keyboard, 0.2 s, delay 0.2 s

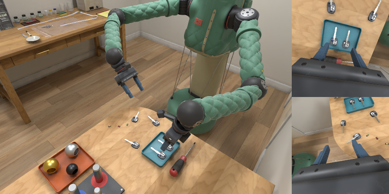R -33 624 770, 54 71 -46, -64 0 -77, 70. L 112 644 477, -21 96 17, 64 0 77, 68. Camera 726, 2 65 76, 100 -3 0

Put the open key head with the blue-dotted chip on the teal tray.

L> d12 r15 w7 z2
